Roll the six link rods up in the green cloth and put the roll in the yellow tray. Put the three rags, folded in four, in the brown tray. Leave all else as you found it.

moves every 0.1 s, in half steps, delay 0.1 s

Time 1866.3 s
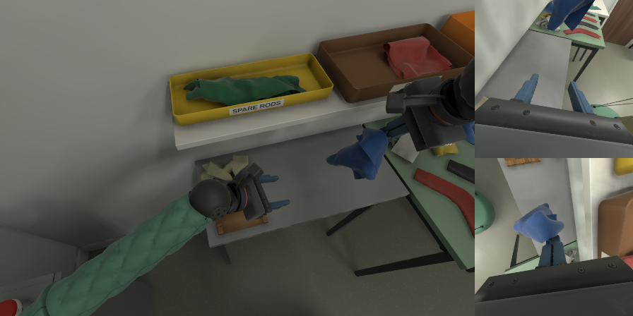C558 R578597323492594534478465591002e702584301 L529640310579552532532508406060e389633215

hold
hold
hold
hold
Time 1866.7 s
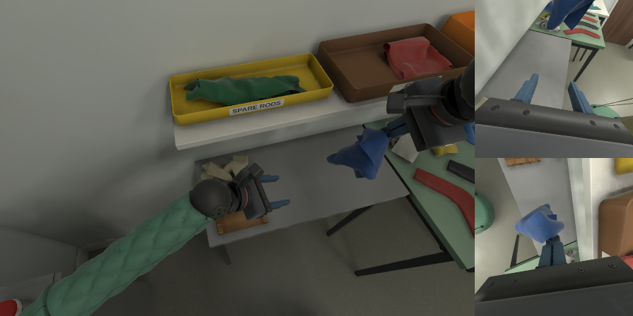C558 R578597323492594534478465591002e702584301 L529640310579552532532508406060e389633215

hold
hold
hold
hold
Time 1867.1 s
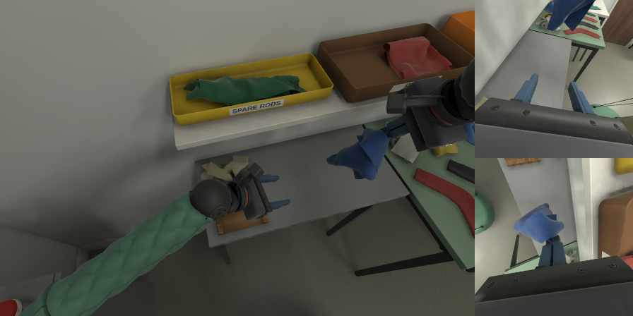C558 R578597323492594534478465591002e702584301 L529640310579552532532508406060e389633215

hold
hold
hold
hold
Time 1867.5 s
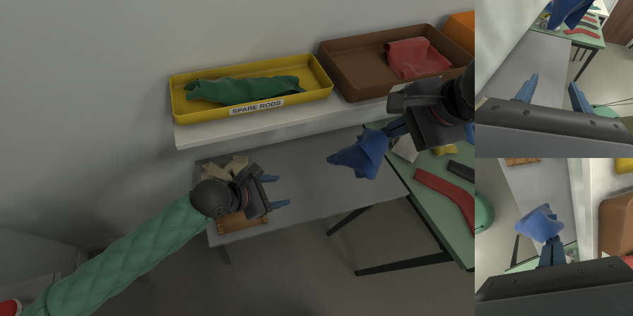C558 R578597323492594534478465591002e702584301 L529640310579552532532508406060e389633215

hold
hold
hold
hold
hold
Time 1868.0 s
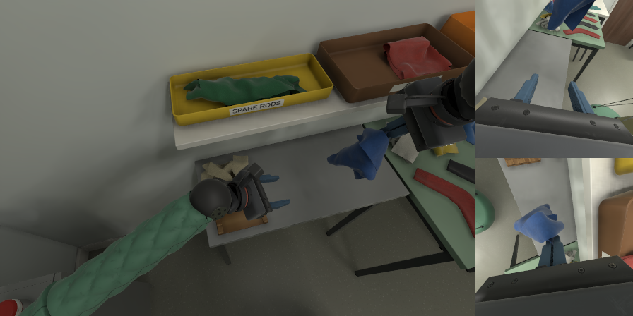C558 R578597323492594534478465591002e702584301 L529640310579552532532508406060e389633215

hold
hold
hold
hold
hold
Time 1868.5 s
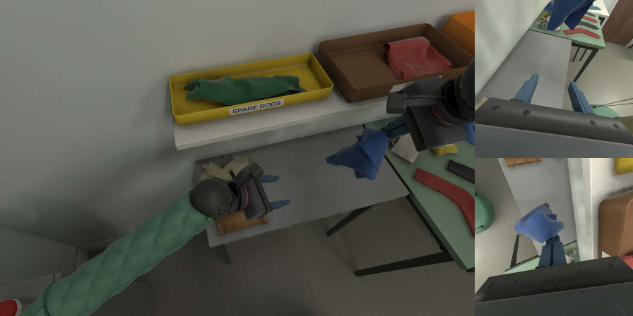C558 R578597323492594534478465591002e702584301 L529640310579552532532508406060e389633215

hold
hold
R501500498 L503496500500500500497
R501510498 L510492504501500496500
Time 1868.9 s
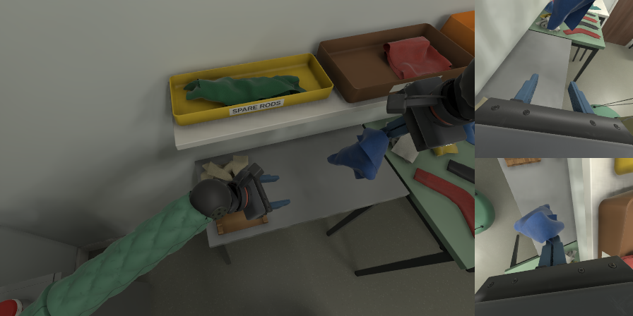C558 R578597323492594534478465591002e702584301 L529640310579552532532508406060e389633215

R501522498 L520486507501502493497
R503532497 L529482512501504490500
R504540498e504520501 L534478516500504487496
R503546500 L535476517500504487500
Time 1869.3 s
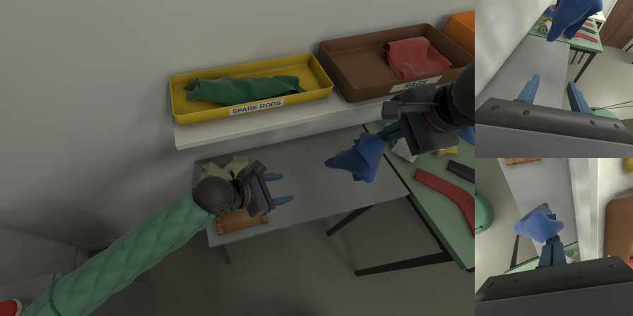C558 R578603323492594534478465591002e703587301 L533637312583548530531506405050e392636220

R501546498 L538474517500504487497e521516540
R503546497 L538474517502504486500
R501546498 L538474517502504486496
R500544497 L534476516502504486500
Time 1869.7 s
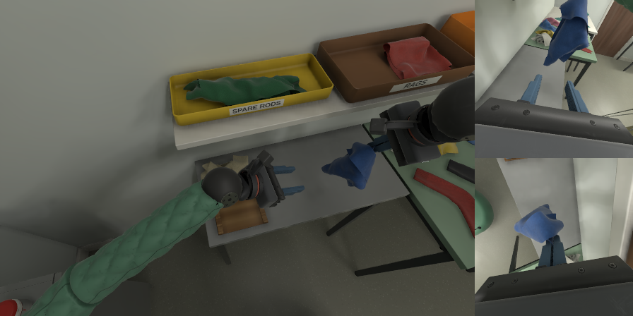C558 R579613323492594534479465591002e705592301 L540633316588539528529504404043e396639227

R500540497 L532478515500504487500
R501532498 L525482511501504490500
R501522498 L520486507501502493500
R500510497 L511490502501500496500
